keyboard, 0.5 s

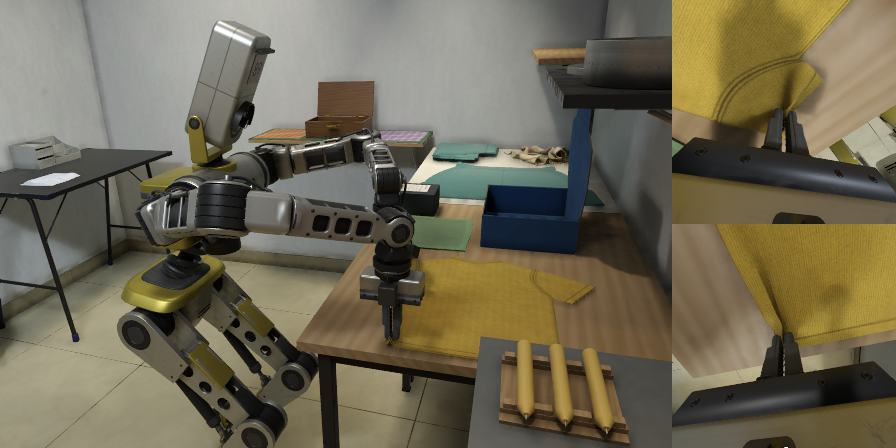R 85 525 845, 0 100 0, 95 0 -32, 4. L 106 525 1152, 0 100 0, -97 0 -24, 7. Base. Camera 1307, -1 34 94, 100 4 0

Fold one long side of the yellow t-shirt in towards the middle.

R> a29 w10 x3 L> a29 r2 w10 x5
